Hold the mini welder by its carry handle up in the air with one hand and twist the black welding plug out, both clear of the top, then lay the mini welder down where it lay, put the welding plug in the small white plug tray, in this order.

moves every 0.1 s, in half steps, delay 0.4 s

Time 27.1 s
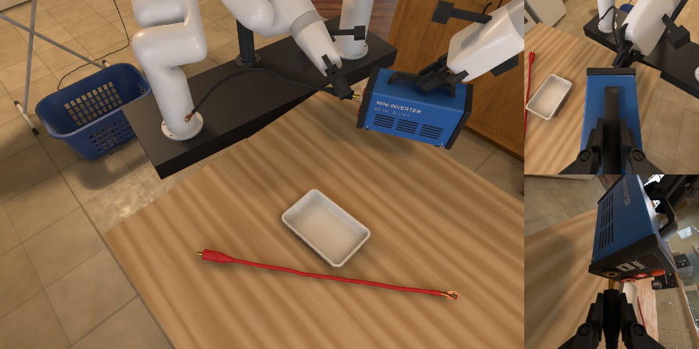C553 R538633407546547424475425438020e426588505 L572610386445581522538500593020e587572474

R474454481530484496500
R470452472531482497500
R467448457533480498500
R461452442535480499500
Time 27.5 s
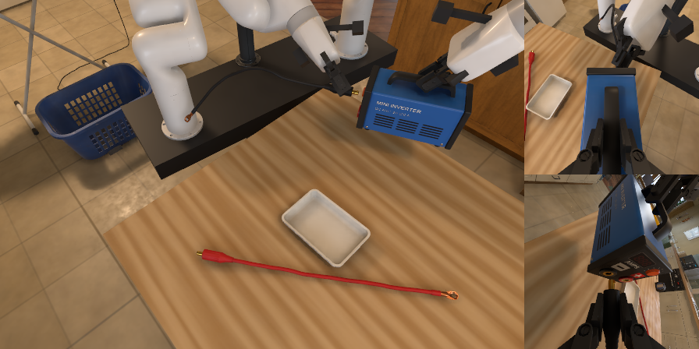C553 R537631407548550428476428435020e424583502 L572610387445581522538500593020e587572474

R456452430535482499500
R454452422535484499500 L499494502
R454452413532484500500 L492494502500498500500
R455454409530484499500 L478494502500494500500
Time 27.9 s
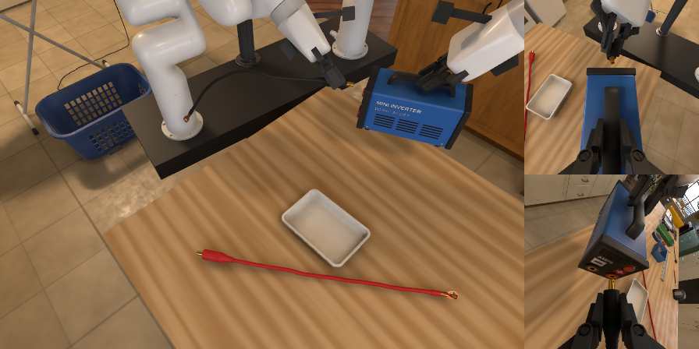C553 R531620401558563448485446417020e413565485 L572610386445581522538500593020e587572474

R454456406530486500500 L452492503501488498500
R453458403527486501500 L428494506499484497500
R454460401524488502500 L404494508500478496500
R454464401524488502500 L394494510499472493500
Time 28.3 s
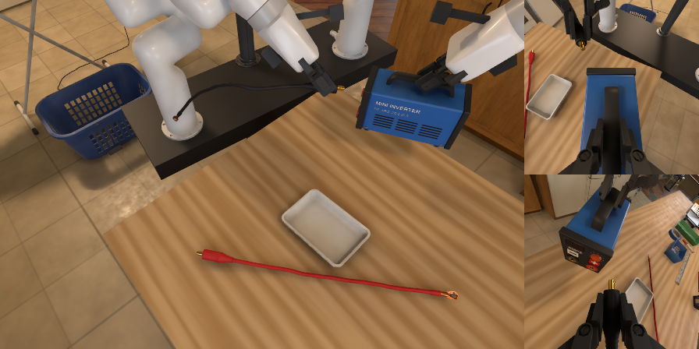C553 R523612386564571470495465406020e403557466 L571610387445581522537500593020e587572474

R457464401522490501500 L388496509501468494500
R459468402522490501500 L386500508500466496500
R462470408518490501500 L389504507500464496500
R466476417517490503500 L390508508498462495500
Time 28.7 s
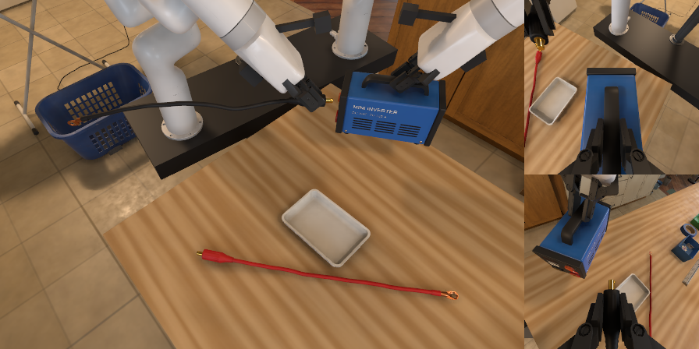C553 R514604368566575488504481402020e404552456 L557610387445582515525499597020e582563482

R474480440511492501500 L395510508497460496500
R484488459506496501500 L400514506498460499500
R492494482 L410520505498458499500
L417524505498458499500
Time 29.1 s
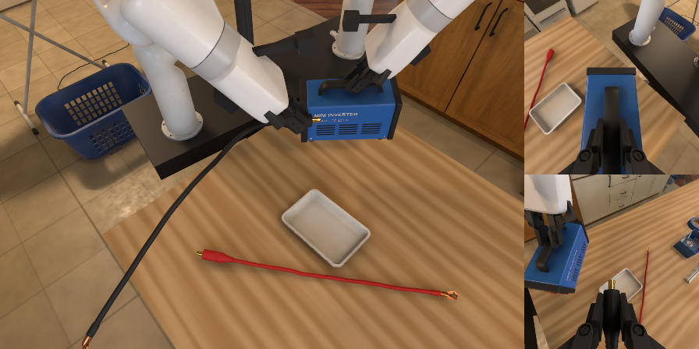C553 R506599350566575503510495401020e414548443 L535612389447585503503498600020e574555492

L425526504497458501500
L435530503496458503500
R500500500 L445536499495458504500
L454540500494458506500
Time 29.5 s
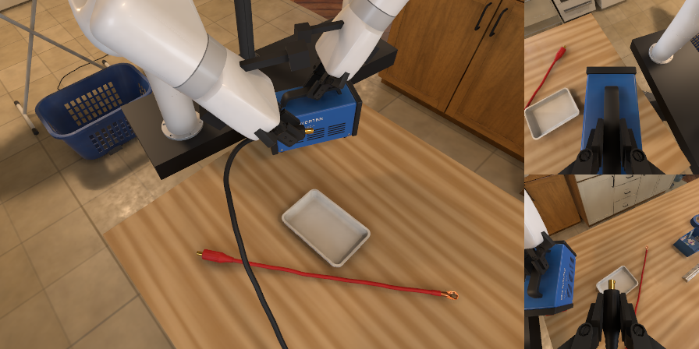C553 R503596343565576509513500401020e421546436 L516617390450586489476499597020e567551500

L464544498494458506500
L473546499493460508500
L481546497495464509500
L489544496495468509500
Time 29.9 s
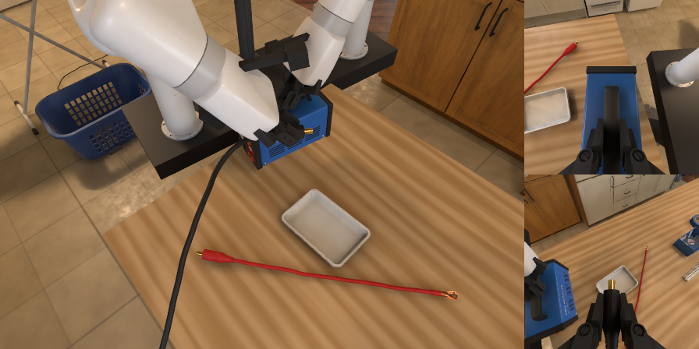C553 R503596343565575508513500401020e421546436 L504625391454585474450500587020e564550504

L496536495496478507500
L499526497495488504500
L501516498497494501500
L502512501
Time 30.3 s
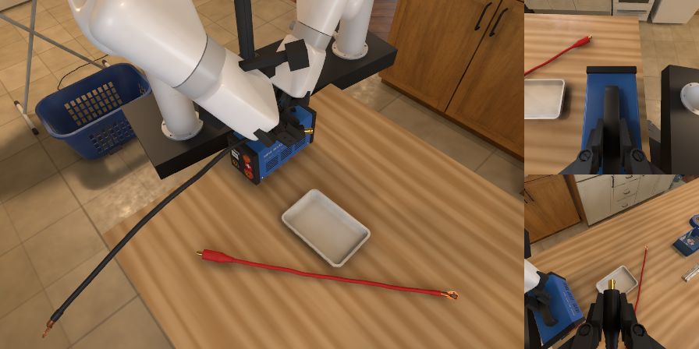C553 R503596343565575508513499401020e421546436 L499634391458582462432499573020e561550503

hold
L503508502
L503508502502500501500
hold
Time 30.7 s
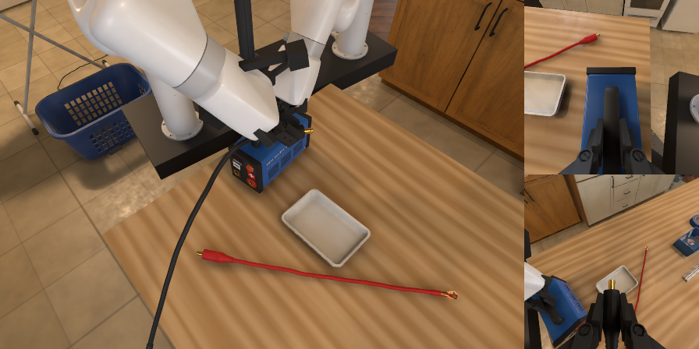C553 R503596343565575508513500401020e421546436 L497640390461581455424499565020e560551501

hold
hold
hold
hold
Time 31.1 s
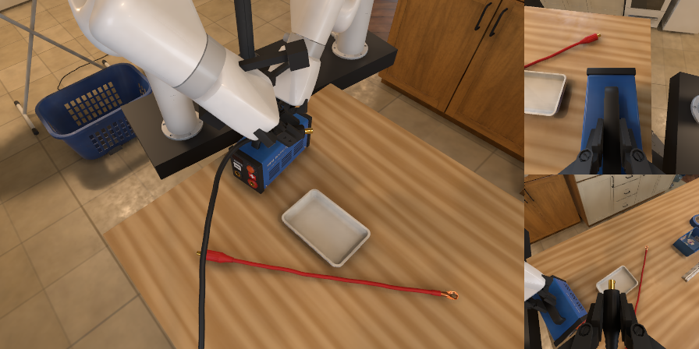C553 R503596343565576508513500401020e421546436 L497640390461580455424499565020e560551501

hold
hold
hold
hold
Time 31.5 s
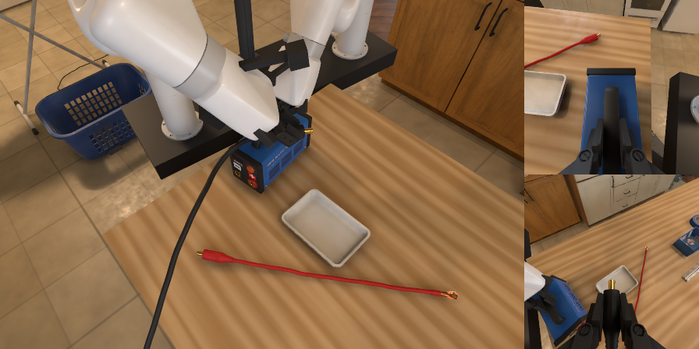C553 R503596343565576508513500401020e421546436 L497640390461580455424499565020e560551501

hold
hold
hold
hold
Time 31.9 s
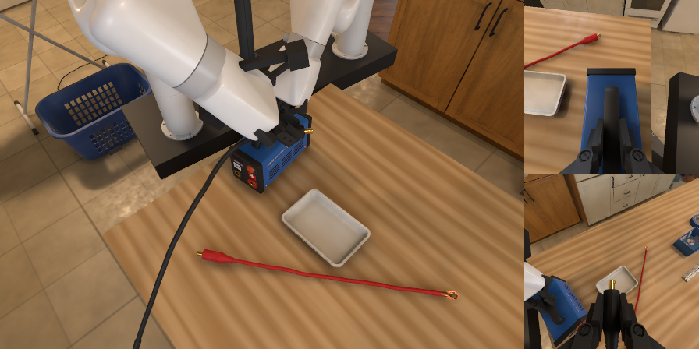C553 R503596343565575508513500401020e421546436 L497640390460580455424499565020e560551501

hold
hold
hold
hold
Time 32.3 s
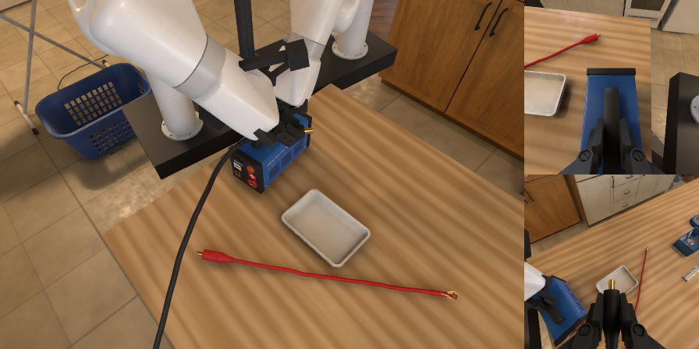C553 R503596343565575508513500401020e421546436 L497640390460580455424499565020e560551501

hold
hold
hold
hold
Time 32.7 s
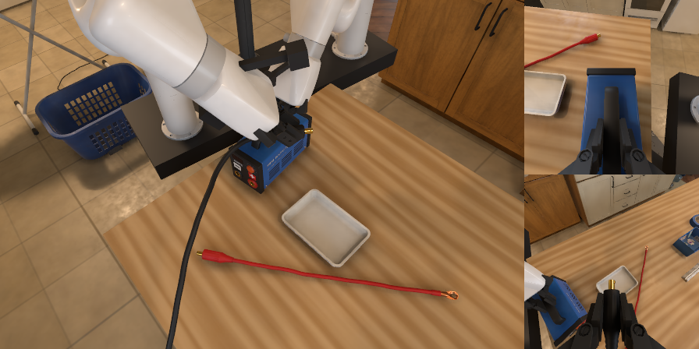C553 R503596343565575508513500401020e421546436 L497640390460580455424499565020e560551501

hold
hold
hold
hold
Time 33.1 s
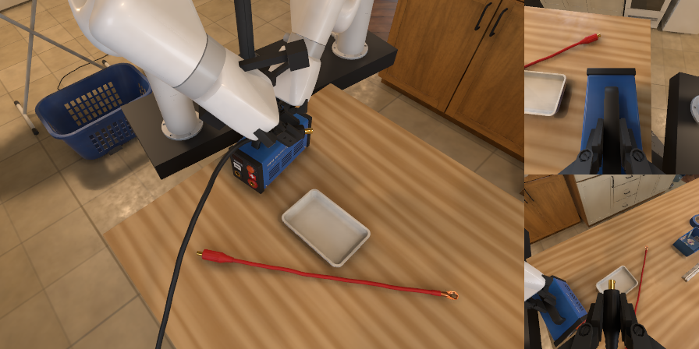C553 R503596343565575508513500401020e421546436 L497640390460580455424499565020e560551501

hold
hold
hold
hold
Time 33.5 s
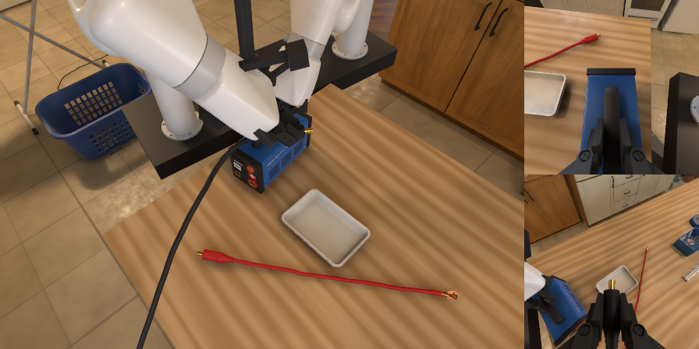C553 R503596343565575508513500401020e421546436 L497640390460580455424499565020e560551501

hold
hold
hold
hold
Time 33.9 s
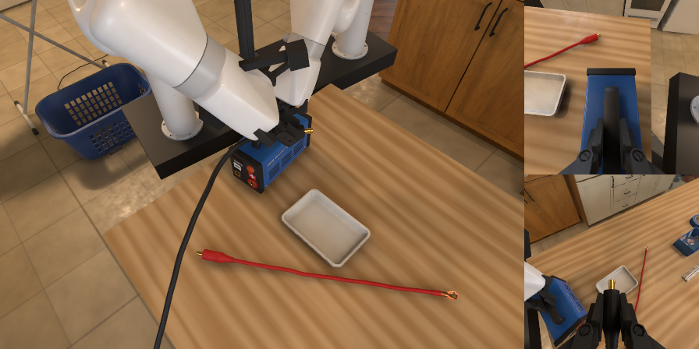C553 R503596343565575508513500401020e421546436 L497640390460580455424499565020e560551501

hold
hold
hold
hold
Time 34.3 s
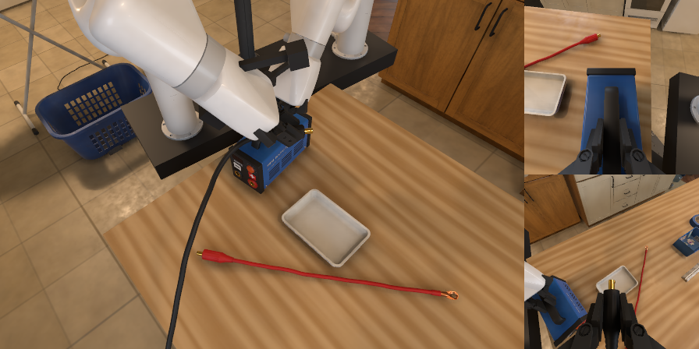C553 R503596343565575508513500401020e421546436 L497640390460580455424499565020e560551501

hold
hold
hold
hold
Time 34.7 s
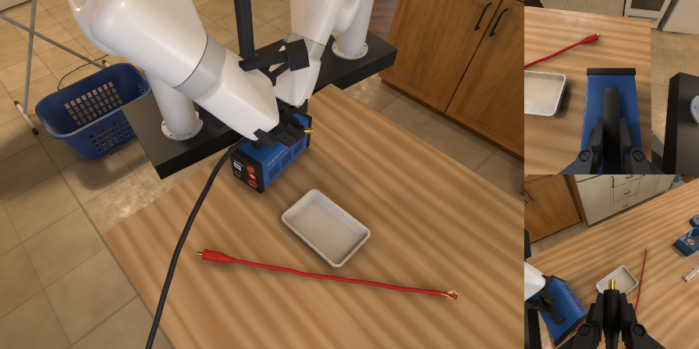C553 R503596343565575508513500401020e421546436 L497640390460580455424499565020e560551501

hold
hold
hold
hold
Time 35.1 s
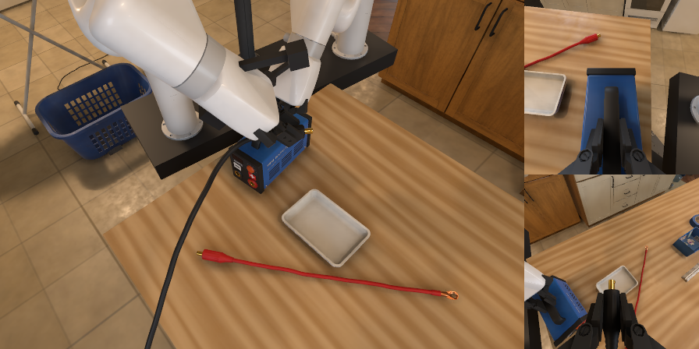C553 R503596343565575508513500401020e421546436 L497640390460580455424499565020e560551501

hold
hold
hold
hold
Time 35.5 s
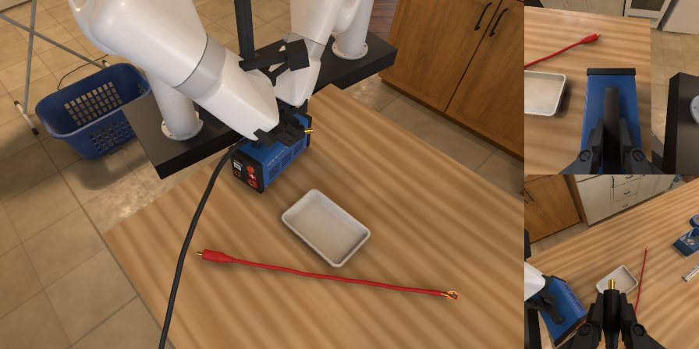C553 R503596343565575508513500401020e421546436 L497640390460580455424499565020e560551501

hold
hold
L503506502503500499534
L502510501501502498500
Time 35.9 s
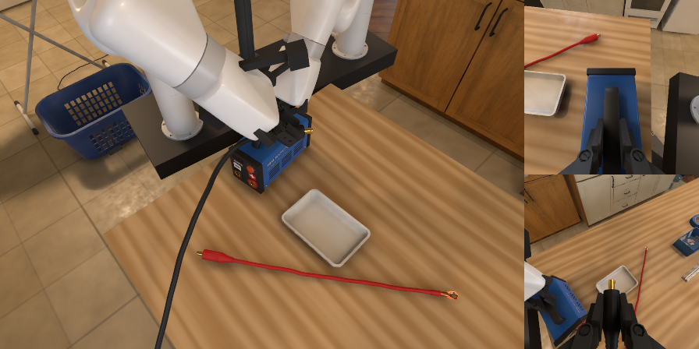C553 R503596343565575508513500401020e421546436 L497640390460580455424499565020e560551501

L502506501
R503500499 L496496503
R514506496 L502478505
R526514494501500503500 L509460509
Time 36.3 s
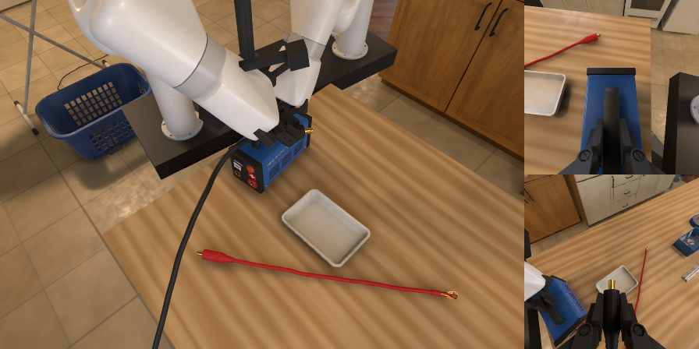C553 R503596343565575508513500401020e421546436 L498640390461580456424499565024e560551501

R546534491499500506500 L520434518
R560552490498500508500 L534418526
R565574490498500508500 L542408535
R559588489498500508500 L554416543
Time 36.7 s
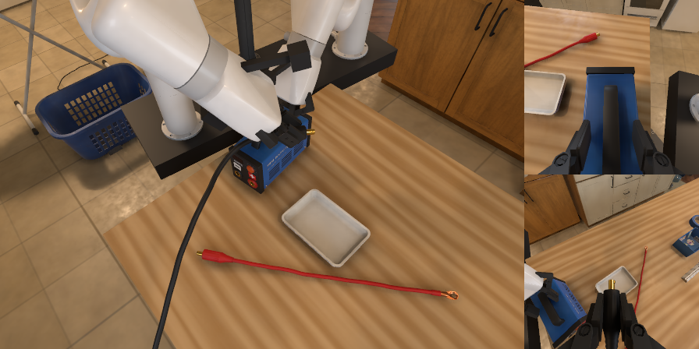C553 R505597342565575508513500401020e421546435 L498638391460580456425499566054e560551501

R545602489498500508500 L564428549
R538608494498500508500 L566438550
R526612494 L556458543
R518614496497502505500 L541474530e510502544
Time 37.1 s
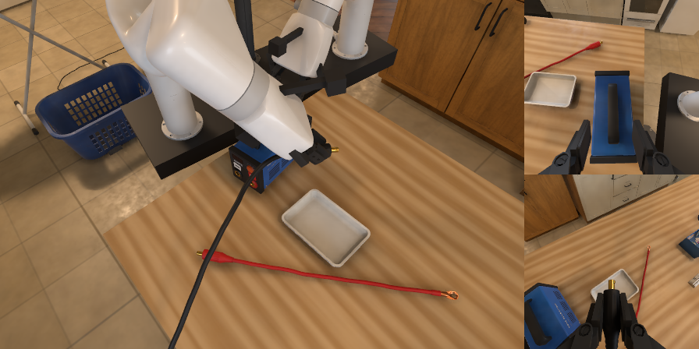C553 R515607340561579508513500401020e428546430 L504623396460580455425499566054e561547514

R513618498497500505500 L521490516
R510616499497500505500
R505608496498500503500
R501598498500502504500
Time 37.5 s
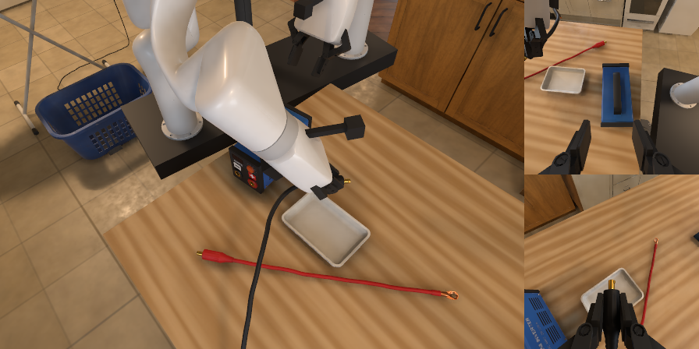C553 R522628339558581508513500401020e438548424 L515612405460580455425499566054e562546531

R500572500
R500548500
R500522500497500501500
hold
